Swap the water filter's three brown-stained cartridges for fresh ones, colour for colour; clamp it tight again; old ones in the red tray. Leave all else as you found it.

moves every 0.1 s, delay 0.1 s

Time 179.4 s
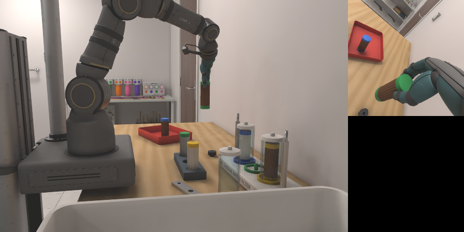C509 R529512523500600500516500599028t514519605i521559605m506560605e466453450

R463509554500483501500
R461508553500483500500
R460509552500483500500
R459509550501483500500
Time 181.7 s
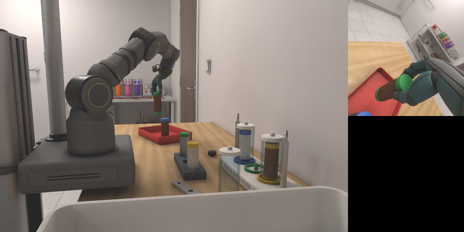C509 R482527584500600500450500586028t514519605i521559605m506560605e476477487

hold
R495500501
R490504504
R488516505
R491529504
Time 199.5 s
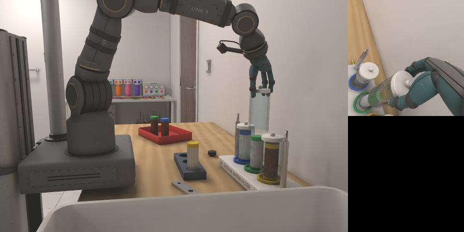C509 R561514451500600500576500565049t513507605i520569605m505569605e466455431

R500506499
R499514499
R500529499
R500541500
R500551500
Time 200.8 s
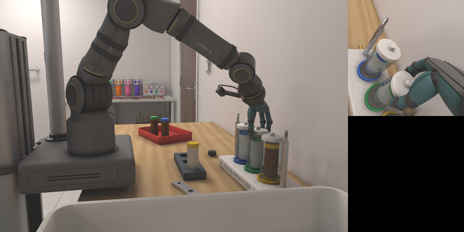C509 R561543451500600500576500565050t513507605i520569605m505569605e474461424

hold
Rt501516499i499492500m500492499
R500500500500499500500t500506500i500497500m500497500
Rt500499500i500501500m500501500
R500499500t500499500i500501500m500501500
R501494500t500499500i500502500m500502500
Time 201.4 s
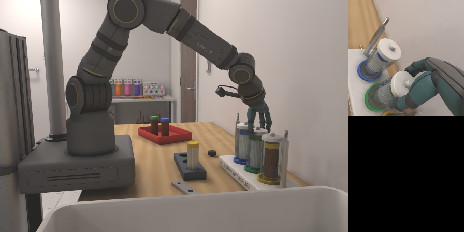C509 R561543451501600500576499565053t513505605i520570605m505570605e474461424

R501487500t500498500i500503500m500502500
R501473499t500495500i500507500m500507500
R501464495500501500500t500490500i500511500m500512500
R503465484500504500500t500490500i500512500m500512500
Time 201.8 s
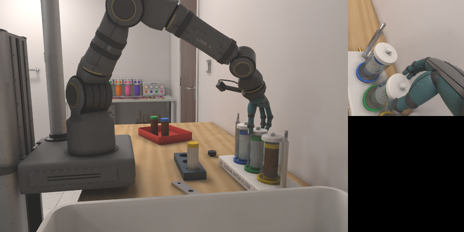C509 R561538450500600500576499566062t513501605i520576606m505575605e473460425

R506475472500508500500m500508500
R509486460500511501500
R510495454500513501500
R509499461500511500500
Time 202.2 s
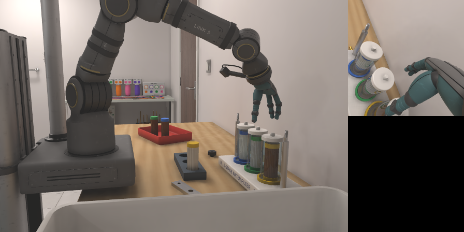C509 R563529440500600500581500558080t513493604i520586605m505585605e470458426

R506501471500508500500
R503500485
hold
R501500499
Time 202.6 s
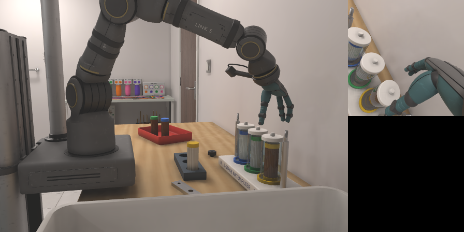C509 R565529431500600500586500550080t513493604i520586605m505585605e470459424

hold
hold
R500506500t500504500i500499500m500497500
R500513500t500506500i500497500m500495500
R500525500t500506500i500497500m500495500
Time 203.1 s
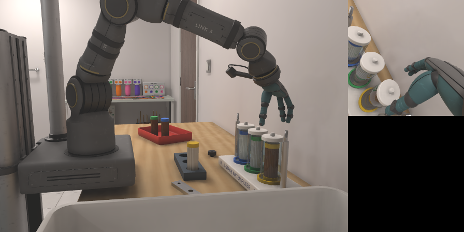C509 R565530431500600500586500550076t513495604i520585606m505584605e470459424

R500533500i500496500m500496500
R500532501i500501500m500499500e507509488
R500524501t500506501i500498500m500497500
R500513500t499500500m500499500
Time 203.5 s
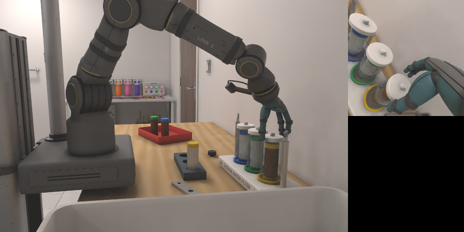C509 R565541431500600500586500551068t513500604i520582606m505580605e473461421

Rt500499500
Rm500501500
hold
Rt500499500
Rt500502500i500499500m500497500
Rt500508500i500493500m500491500
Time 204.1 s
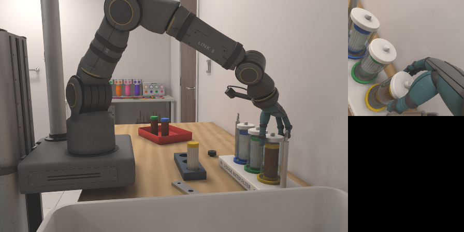C509 R565543431500600500586500550067t513500605i520579606m505579605e474463419

Rt500511500i500490500m500488500
Rt500511500i500490500m500488500
Rt500498500i500490500m500500499
Rt500504500i500501500m500498499
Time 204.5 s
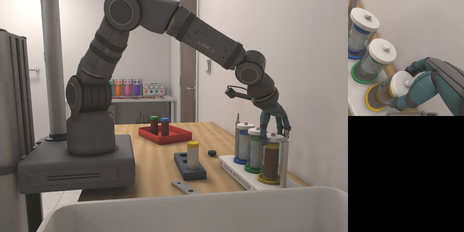C509 R565543431500600500586500550051t513506605i520570606m505570606e474463419

Rt501514499i499500500m500495499
Rt501523497i499496499m500491498
Ri499492499m500490498
Rt501521497i499490499m500487498
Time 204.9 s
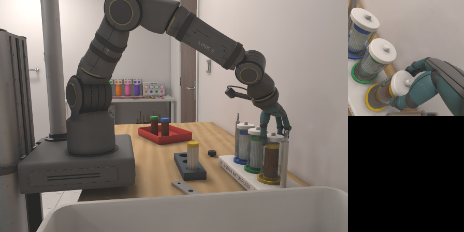C509 R565543431500600500586500550050t513508604i520571606m505571605e474463419

R500499500
R500493500
R500484500
R500468500
R500454500
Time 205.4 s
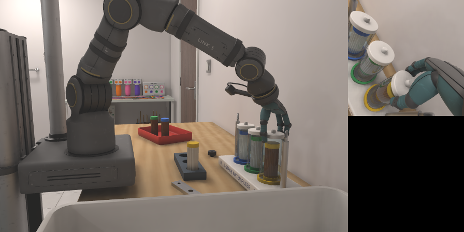C509 R565540431500600500586500550050t513508605i520571605m505570605e473462420

R500442500
R500437500
R495444498500498500500
R488457494500496500500
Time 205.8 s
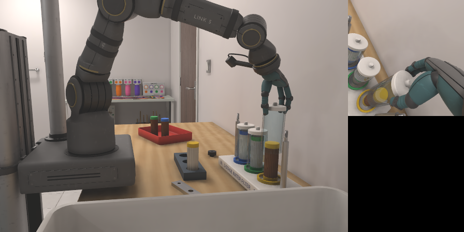C509 R565520431500600500586500551050t513508605i520571605m505570605e469458424

R475478486500491500500
R462496479500486500500
R452513474500481500500
R449524473500480500500t500521497m500487497
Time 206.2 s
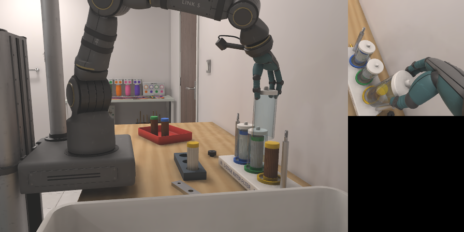C509 R556513426500600500580500560050t513508605i520571605m505570605e462454426

R454538476500482501500
R464549481500486501500
R477560489501491501500
R489564494
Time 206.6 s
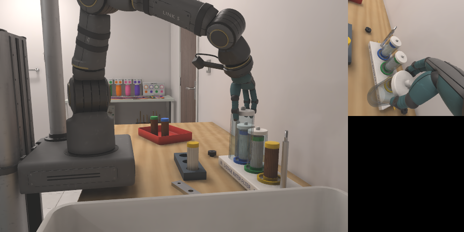C509 R540527418500600500566500575050t513508605i520571605m505570605e457453424

R496561498
R499552500
R500537501499500500500
R500524501
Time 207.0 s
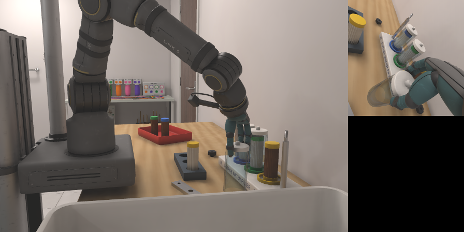C509 R538547417500600501564499577050t513508605i520571605m505570605e461458415

R500512500
hold
hold
R501500500
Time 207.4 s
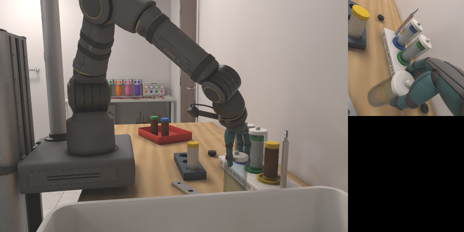C509 R538552417500600500564500577049t513508605i520570605m505570605e462460413

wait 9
Rt499520497i500491499m500488497
R501500500500499500500t499510499i500496500m500494499
R501501500t501500500i500501500m500500501
Rt501499500m500501500
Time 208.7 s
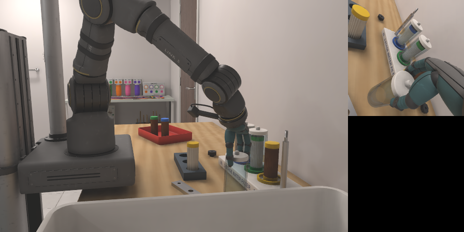C509 R538552417500600500564500577051t512507604i520570605m505570605e462460413

R500500500t501499500i499502500m500502500
R500495500t500499500i500503500m500502500
R501487500t500498500i500504500m500503500
R502474500t500495500i500505500m500505500
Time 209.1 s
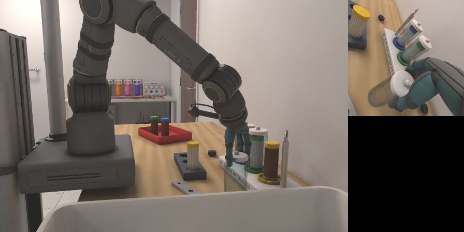C509 R538551417500600500563500577055t513505604i520573605m505573605e462460413

R504465502
R512464506m500503500
R524470512t499499500
R538481519
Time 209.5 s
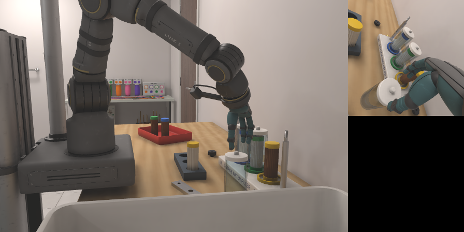C509 R541540418500600500563500577064t513501604i520577605m506577605e460457417

R548489523
R551494525500501500500
R547495523
R536496518
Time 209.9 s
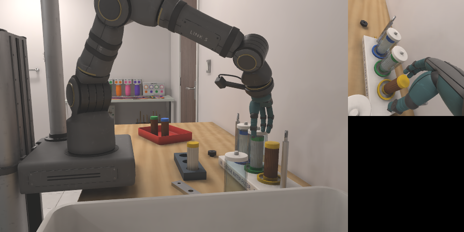C509 R557535426499600500564500577064t512500604i520578605m506577605e469461417

R524497512
R513499507
hold
hold
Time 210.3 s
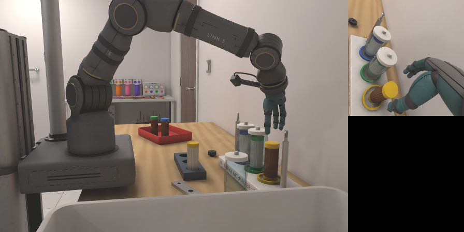C509 R565535430500600500564500577064t512500604i520578605m506577605e477465418

hold
R500505500t500503500i500497500m500497500
R500512500t500505500i500495500m500495500
R500525500t500505500i500495500m500495500
R500533500t500505500i500495500m500495500
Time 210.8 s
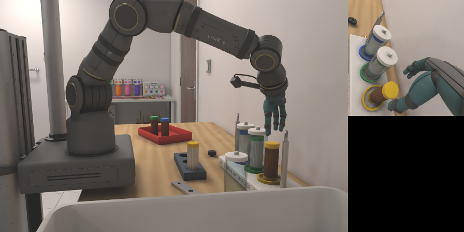C509 R565536430500600500564500577060t513503604i520575605m505575605e477466418

R499532500t500501500i500499500m500499500
R499524500t500507500i500497500m500497499
R500513500t500502500i500498500m500499500
Rt500506500i500497500m500497500
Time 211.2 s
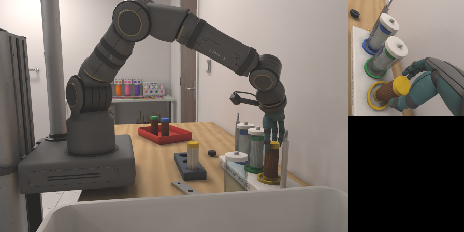C509 R565547430500600500564500577051t513507604i520571605m505571605e479469415

R500501500t500499500i500499500m500500501
Rt500499500
Ri500501500m500501500
Rt500503500i500497500m500496499
Rt500509500i500492500m500491499
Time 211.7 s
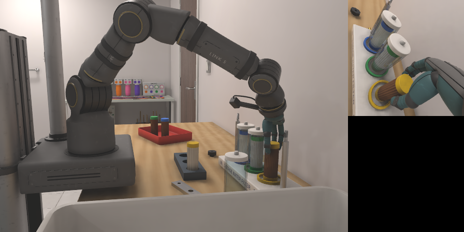C509 R565548430500600500564500577047t513509604i520569605m505570606e479469415

Rt500512500i500488500m500488500
Rt500511500i500488500m500488500
Rt500505500i500496500m500494500
Rt501512497i499494498m500496498
Rt502525492i498489496m499490495
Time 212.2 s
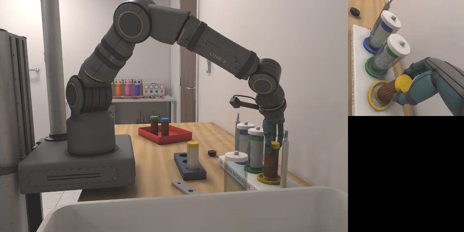C509 R565548431500600500564500577031t513516605i520560606m505560606e479469415

Rt504534486i498483494m499485493
hold
Rt503533486i498480494m500483493
hold
hold
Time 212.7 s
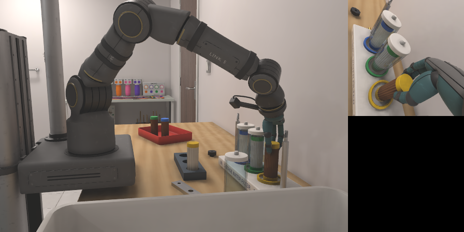C509 R565548430500600500564500577028t513519604i521560605m505560605e479469415

R500499500
R500495500
R500489500
R500483500
R500476500
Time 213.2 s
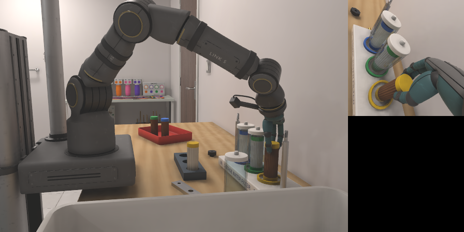C509 R565548430500600500564500577028t512519604i521560605m505560605e479469415

R500467500
R500453500
R500443500
R500439501
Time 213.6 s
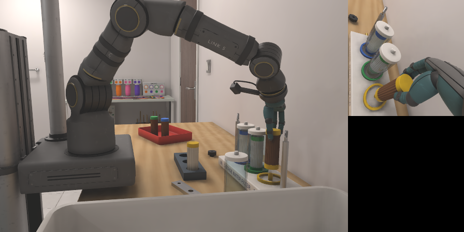C509 R565537430500600500564500577028t512519604i521560605m506560605e477466418

R498436504
R496436510500499500500t506534486
R491443524500496500500
R485455538501494500500
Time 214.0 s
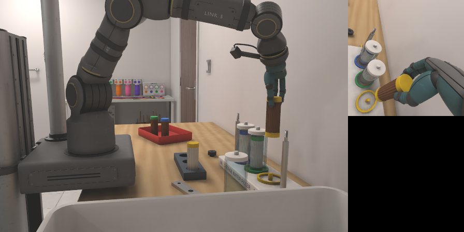C509 R564515432500600500564500577028t512519604i521560605m506560605e473461422

R480473551501493500500
R477489559500492500500
R475500563500491501500
R475506564500491501500
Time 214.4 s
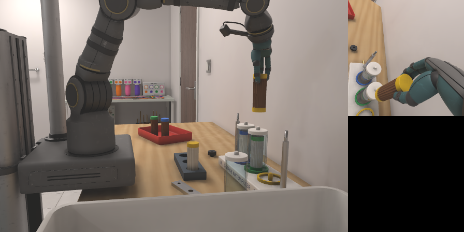C509 R558503447501600500558500582028t513519604i521560605m506560605e467455429

R475507564500491501500
R475508564500491500500
R475508564501491500500
R475508564501491500500
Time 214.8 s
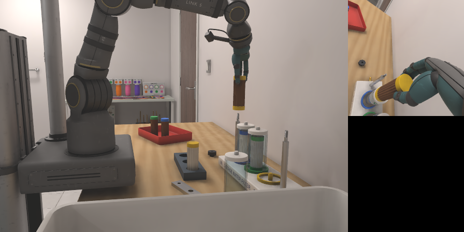C509 R548506473500600500547500588028t513519604i521560605m506560605e461451438

R474508563501491500500
R474507563500491500500
R472507563500490500500
R471507562500490500500
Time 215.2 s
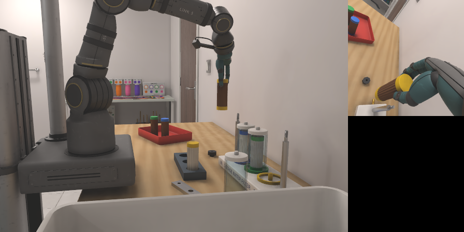C509 R541509493500600500539500592028t513519604i521560605m506560605e460451442

R470508561500491500500
R469508560501491500500
R468508560501491500500
R466507559501491500500e515506510
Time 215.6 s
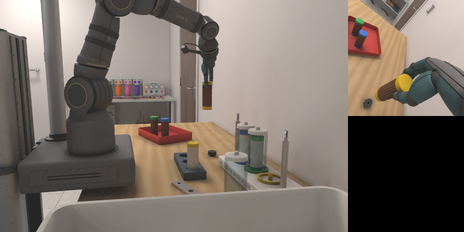C509 R530511515500600500528500596028t513519604i521560605m506560605e462451446

R465507558500491500500
R463507558500491500500
R462507557500491500500
R461507556501491500500
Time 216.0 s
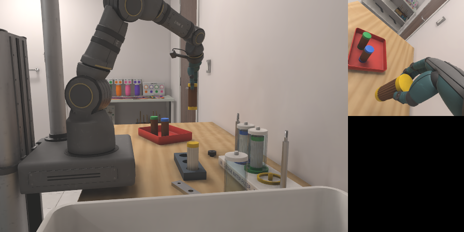C509 R518514536500600500517500599028t513519604i521560605m506560605e467453450

R461507555501491500500
R460507555501491500500
R459508555501491500500
R459508554501491500500
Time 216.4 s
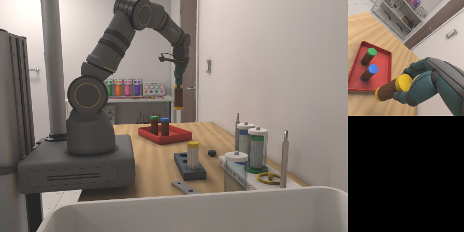C509 R504517556500600500506500600028t513519604i521560605m506560605e472457460

R459507554501491500500
R459507554500491500500
R460507554500491500500
R460508553500491500500
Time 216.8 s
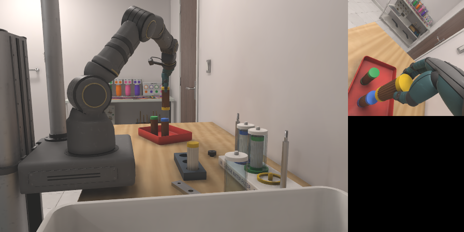C509 R490520575500600500495500600028t513519604i521560605m506560605e474464474

R464508548501492500500
R469508541501493500500
R480511527501495500500
R489513515
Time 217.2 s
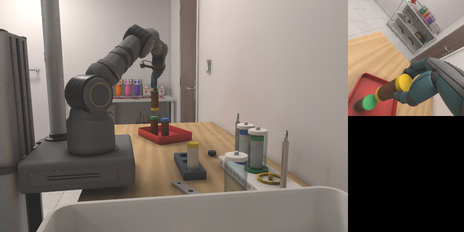C509 R477523593500600499485501599028t513519604i521560605m506560605e471475490

R497510505
hold
hold
hold
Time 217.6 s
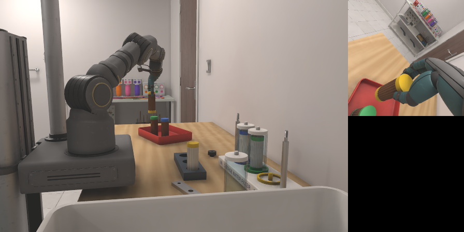C509 R474527597500600500482500598028t513519604i521560605m506560605e470480494

hold
hold
R500499498
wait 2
R501498499
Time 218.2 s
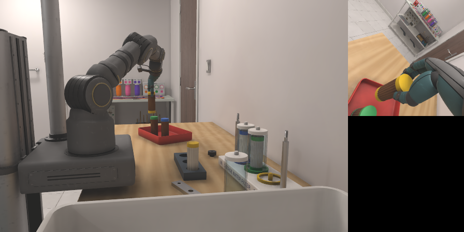C509 R474527597500600500482500598028t513519604i521560605m506560605e470479494

hold
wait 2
R507500499
R515500499
R527502499
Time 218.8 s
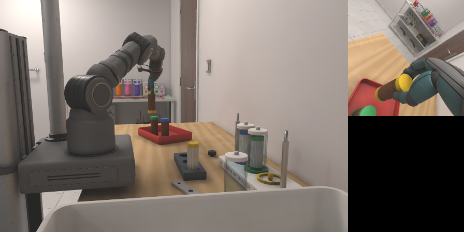C509 R474527597500600500482500598028t513519604i521560605m506560605e470480494

R534505499
R531515499
R521527499t506534486i496480493
R510542499
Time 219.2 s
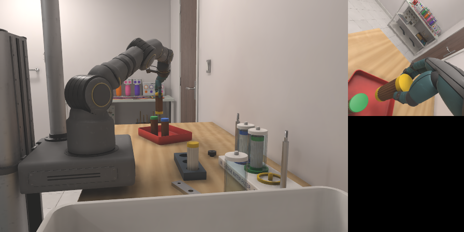C509 R484529597500600500482500598028t513519604i521560605m506560605e473485496

R504553499
R501555498
R500548499
R501535498
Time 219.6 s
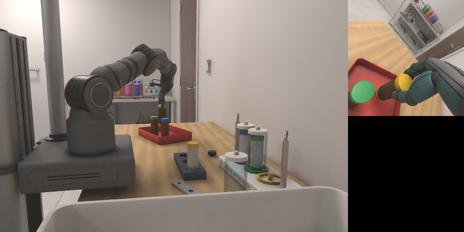C509 R487546597500600500482500598028t516518604i519560605m505559605e476489496

R500523499t501534486i498480494m500485494
R501511499
R500504499
hold
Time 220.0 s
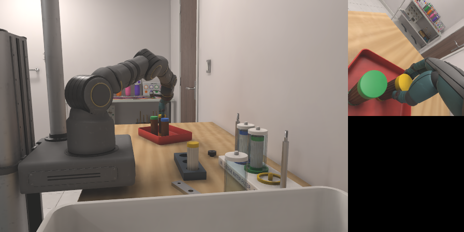C509 R487556597500600500482500598028t516518604i519560605m505559605e477493497

hold
R500500499500499500500t500527491i499485496m500488496
R500499499t500509498i500495499m500496499
Rt500499500i500501500m500501500
R501498499t500499500m500501500
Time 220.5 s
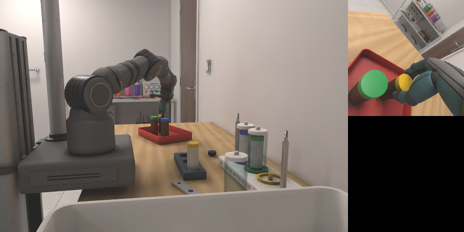C509 R487556597500600500482500598029t515518605i519560605m505559605e477493497

R501493499t500499500i499502500m500502500
R501485499t500499500i499502500m500502500
R501472497t500494500i500506500m500506500
R501464492t499490500i501510500m500510500
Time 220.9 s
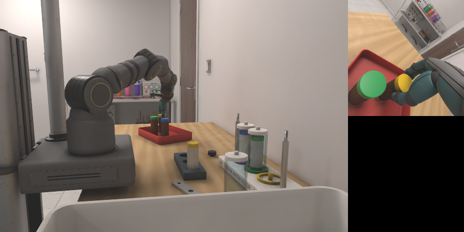C509 R487554597500600500482500598034t515515605i518563605m505562605e477492497

R504467480500499500500t498487500i501514500m500514500
R507477466t498491500i501509500m500509500
R511488450500498500500i501503500m500505500
R513495440500498500500t499499500
